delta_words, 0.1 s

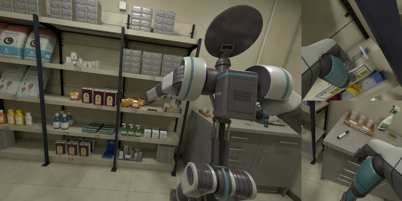R 935 246 848, -15 99 -3, 6 4 100, 119, tips 21 -14 152, 30 130 154, 6 130 155. L 393 293 1373, -6 99 12, 3 12 -99, 0, tips 21 -51 152, 30 -67 154, 5 -67 154. Base. Camera 403, 2 20 98, 99 -12 0

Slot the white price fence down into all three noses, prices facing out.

R right 0t500500500i500500500m500500500 L down 8 tipaway 0t508452472i499532482m503519489 B500500500
